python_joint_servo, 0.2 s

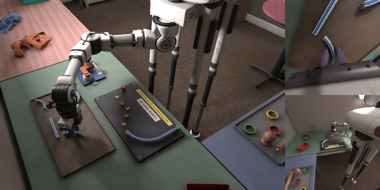R joints 43 92 -89 82 -88 91 -82, 828 -20 27, 0 0 -100, -85 -53 0, 26. Torso joints 610. Base. Camera 1085 566 809, -55 -46 -70, -65 76 1
arm.servo_j([0.754, 1.608, -1.551, 1.438, -1.536, 1.592, -1.440])
arm.gripper.move(0.026)
torso.move(0.610)
base.move(0.000, 0.000, 0.000)

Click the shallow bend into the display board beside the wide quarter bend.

arm.servo_j([0.748, 1.610, -1.554, 1.431, -1.534, 1.598, -1.441])
arm.gripper.move(0.000)
